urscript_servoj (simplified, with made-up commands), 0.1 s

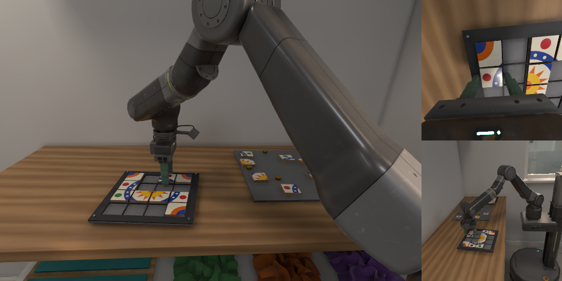R joints -40 57 59 0 65 -45, 585 362 30, 0 -1 -100, -100 8 0, 57. Torso joints 456. Base. Camera -71 276 387, 94 -7 -34, -6 -100 3
servoj([-0.7062, 0.9869, 1.0316, -0.0023, 1.1295, -0.7860])
rq_move(123)
set_torso([0.456])
set_base([0.000, 0.000, 0.0000])

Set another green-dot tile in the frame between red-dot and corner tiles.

servoj([-0.7057, 0.9821, 1.0286, -0.0023, 1.1372, -0.7864])
rq_move(111)
set_base([0.000, 0.000, -0.0001])
